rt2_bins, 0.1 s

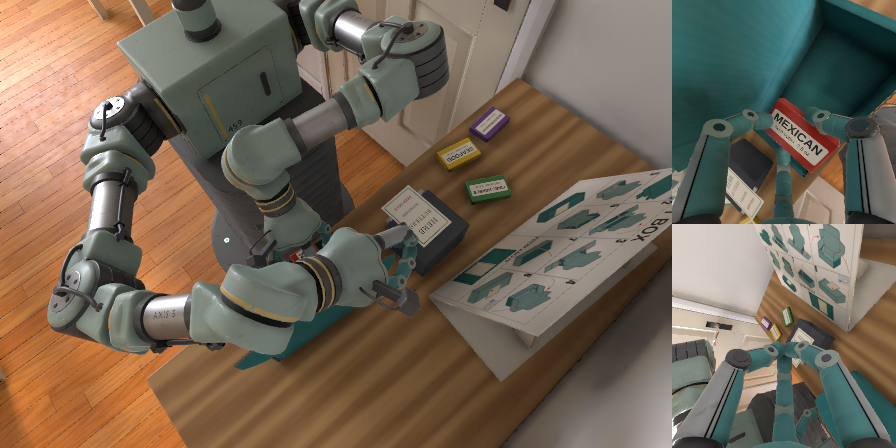R 572 -29 283, 8 83 -55, -6 -55 -83, 0, tips 0 -7 146, 6 5 147, -7 5 146. L 460 -119 114, 49 -5 -87, -52 -82 -25, 47, tips 0 34 146, 20 -11 143, -31 -19 147. Base. Camera 695 -210 804, -36 23 -90, 65 75 -7

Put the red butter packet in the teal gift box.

0 128 128 128 128 128 128 255 128 128 128 128 128 128 128 128 128 128 128 121 133 127 127 196 128 128 128 128 128 128 127 128 128 128 128 128
